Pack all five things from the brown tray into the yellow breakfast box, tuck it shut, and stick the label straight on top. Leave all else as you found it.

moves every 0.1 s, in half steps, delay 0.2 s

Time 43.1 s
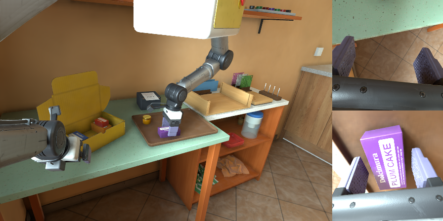C525 R511621445490599497465500594070e569543499 L440597361491576564599500514094e457518264

hold
hold
hold
hold
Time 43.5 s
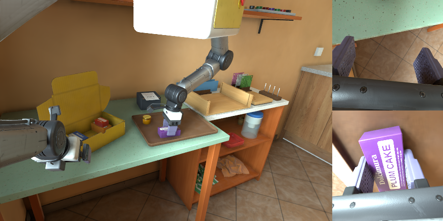C525 R511621445490599497465500594047e569543499 L440597361491576564599500514094e457518264

R500500500500500500494
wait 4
R500478500
R498452499
R488416497e494484523
R469400492500504500500
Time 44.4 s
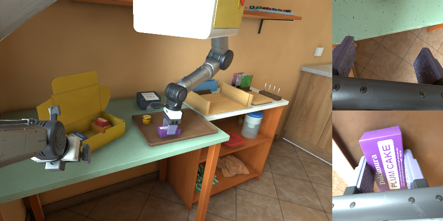C525 R511618445490599497465500594046e569543500 L440597361491576564599500514094e457518264

R429422479500518500500
R389462466500534500500
R365488455500542500500
R361496454500542500500
